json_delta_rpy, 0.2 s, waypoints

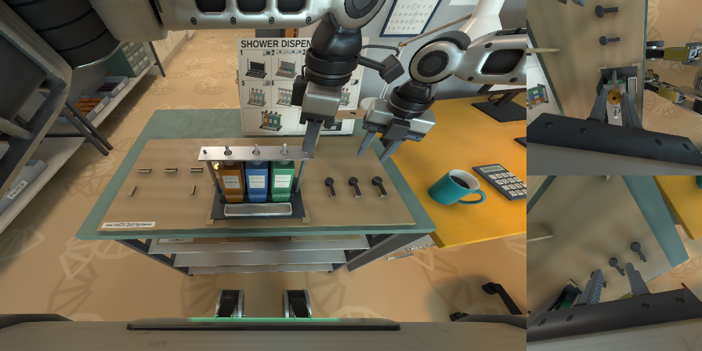R 430 -274 122, 0 0 -100, -39 -92 0, 42. L 386 -92 199, 1 -1 -100, -96 29 -1, 24. Base. Head 0 52. Camera 115 0 434, 62 0 -79, 0 -100 0

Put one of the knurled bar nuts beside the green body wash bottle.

{"left": {"position": {"x": 1.1, "y": -1.1, "z": -4.0}, "rotation": {"roll": 0.5, "pitch": 0.5, "yaw": 0.0}, "grip": 0.12}, "head": {"pan": 0.1, "tilt": -0.1}}
